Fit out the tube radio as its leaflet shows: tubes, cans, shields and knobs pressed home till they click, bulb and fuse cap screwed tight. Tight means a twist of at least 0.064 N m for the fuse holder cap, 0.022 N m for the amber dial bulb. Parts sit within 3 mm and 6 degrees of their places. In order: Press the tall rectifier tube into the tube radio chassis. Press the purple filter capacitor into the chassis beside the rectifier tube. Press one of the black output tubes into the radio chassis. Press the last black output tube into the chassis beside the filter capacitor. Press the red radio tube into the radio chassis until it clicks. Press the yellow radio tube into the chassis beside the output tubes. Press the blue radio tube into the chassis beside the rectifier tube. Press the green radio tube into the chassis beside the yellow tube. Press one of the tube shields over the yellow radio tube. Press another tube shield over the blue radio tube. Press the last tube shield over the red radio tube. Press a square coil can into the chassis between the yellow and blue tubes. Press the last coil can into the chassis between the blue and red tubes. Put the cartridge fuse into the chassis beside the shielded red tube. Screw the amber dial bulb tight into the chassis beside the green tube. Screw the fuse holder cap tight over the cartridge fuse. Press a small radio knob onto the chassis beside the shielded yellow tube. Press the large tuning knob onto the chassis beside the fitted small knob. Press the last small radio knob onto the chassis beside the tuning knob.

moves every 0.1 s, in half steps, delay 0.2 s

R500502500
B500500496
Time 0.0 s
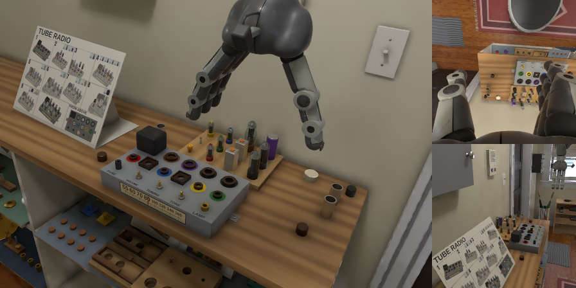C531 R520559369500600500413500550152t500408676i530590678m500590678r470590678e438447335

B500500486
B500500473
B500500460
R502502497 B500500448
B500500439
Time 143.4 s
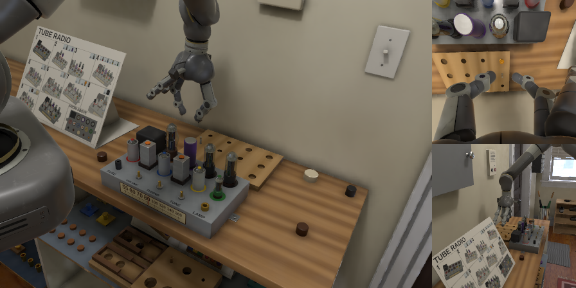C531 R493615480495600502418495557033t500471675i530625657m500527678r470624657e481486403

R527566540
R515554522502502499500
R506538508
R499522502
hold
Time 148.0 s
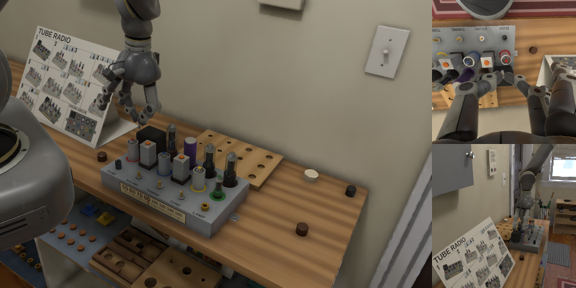C531 R455607450496600504419494558002t500485675i530600674m500510678r470595676e462461388

R464556456i500496502
R481552477
R492540492500502500500
R499524498
hold
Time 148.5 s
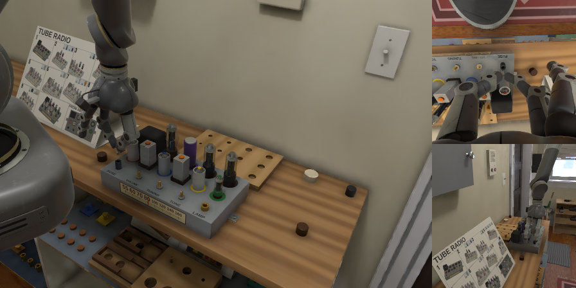C531 R447620440496600503419495559002t500485675i530594677m500510678r470595676e458464394

hold
R500502500
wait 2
R498508501
R497514503
R497512503
R499508502
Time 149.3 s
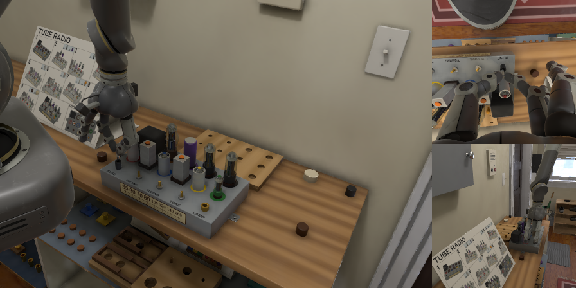C531 R447622440496600503419495559002t500485675i530594677m500510678r470595676e458465396

R502508499
R501510498
R500512500
R500514500
R500514500
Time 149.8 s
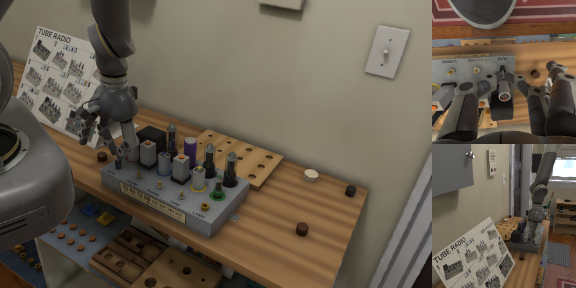C531 R447624440496600503419495559002t500485675i530594677m500510678r470595676e458467398

R498514499
R500514500
R500514500
hold
hold
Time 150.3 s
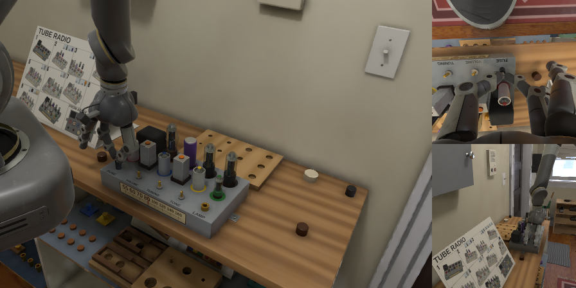C531 R447627440496600503419495559002t500485675i530594677m500510678r470595676e458469401

hold
hold
Rt500505498m500492497
Rt500502499m500497499
Rt500499500m500501500
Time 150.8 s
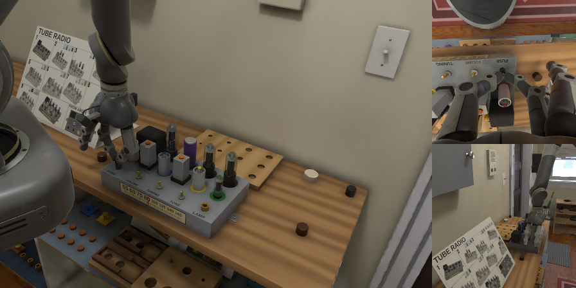C531 R447628440496600503419495559002t500485675i530594677m500510678r470595676e457469401

Rt500498500m500502500
Rt500496500m500503500
Rt500495500m500504500
Rt500492500i500515492m500508500r500514492
Rt500495500i500517491r500517491
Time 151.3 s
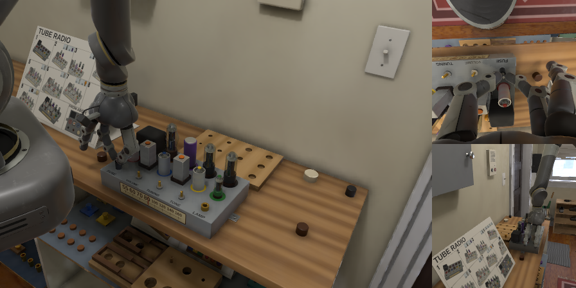C531 R447628440496600503419495559008t500482676i530594677m500513678r470595676e457469401

Ri500517490r500517490
Ri500516489m500503500r500515490
Ri500514489r500513490
Ri500511491r500511492
Ri500506495r500507494
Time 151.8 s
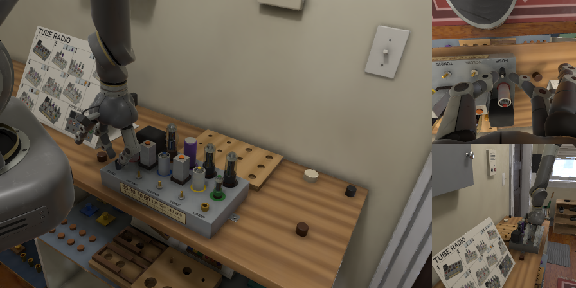C531 R447628440496600503419495559020t500477676i530618663m500521678r470617663e457469401

Ri500503497
R500498500
R500484500
R499468502
R505452514500510500500i500501500
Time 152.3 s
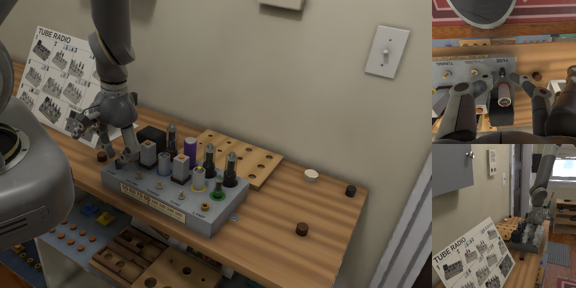C531 R447625440496600503419495559021t500477676i530624657m500521678r470624657e458468400

R508442531500520500500
R522444551500528500500
R531456562499534502500
R544470569499536502500
R554480572500536500500
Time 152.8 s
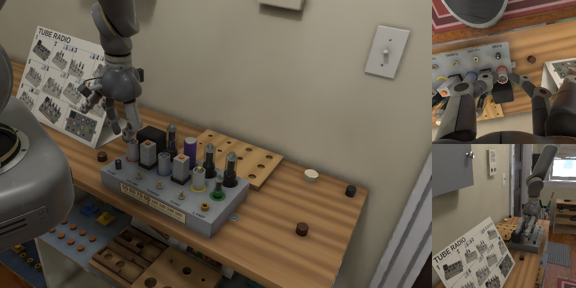C531 R452611452496600504436494576021t500477676i530625657m500521678r470624657e458462392

R558488571500536500500
R560494569500536500500
R566502565500536500500
R570508557500536500500
R570518547500534500500
